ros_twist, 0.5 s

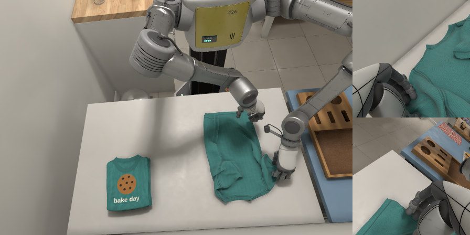R 470 69 93, 0 -25 -97, -1 97 -25, 39, tips 14 23 134, 25 78 135, 6 78 135, -11 79 131. L 695 162 16, 3 -1 -100, -98 17 -3, 26, tips 16 -31 133, 25 -72 134, 7 -74 135, -11 -74 131. Base. Camera 868 -202 938, -45 -4 -89, 8 99 -8

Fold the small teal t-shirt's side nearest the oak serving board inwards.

right_twist: {linear: {x: 0.000, y: 0.000, z: 0.000}, angular: {x: 0.00, y: 0.00, z: 0.00}}
right_gripper: {position: 0.038}
right_thumb: {thumb_x: 0.000, thumb_y: 0.000, thumb_z: 0.000}
right_index: {index_x: 0.000, index_y: 0.000, index_z: 0.000}
right_middle: {middle_x: 0.000, middle_y: 0.000, middle_z: 0.000}
right_ring: {ring_x: 0.000, ring_y: 0.000, ring_z: 0.000}
left_twist: {linear: {x: 0.000, y: -0.001, z: -0.003}, angular: {x: 0.00, y: 0.00, z: 0.00}}
left_gripper: {position: 0.005}
left_thumb: {thumb_x: 0.002, thumb_y: 0.002, thumb_z: 0.003}
left_index: {index_x: 0.001, index_y: 0.005, index_z: 0.001}
left_middle: {middle_x: 0.000, middle_y: 0.009, middle_z: -0.001}
left_ring: {ring_x: 0.000, ring_y: 0.010, ring_z: 0.000}
cmd_vel: {linear: {x: 0.000, y: 0.000}, angular: {z: 0.000}}
